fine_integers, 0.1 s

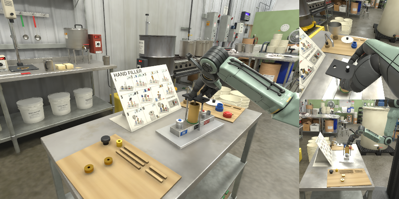R 546 -28 177, 50 0 -87, -1 -100 -1, 32, tips 20 21 149, 20 90 150, 8 54 76, -14 51 67. Base. Camera 121 613 437, 71 -60 -36, -64 -77 3
54553,-2837,17668,-30305,240,-8060,3219,2000,2078,14864,1960,8999,14976,829,5416,7620,-1420,5106,6710,0,0,0

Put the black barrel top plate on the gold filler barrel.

54483,-2868,17165,-30290,120,-8240,1691,2112,3971,14565,2191,7180,14627,831,5334,7673,-1423,5109,6702,0,-1,-3
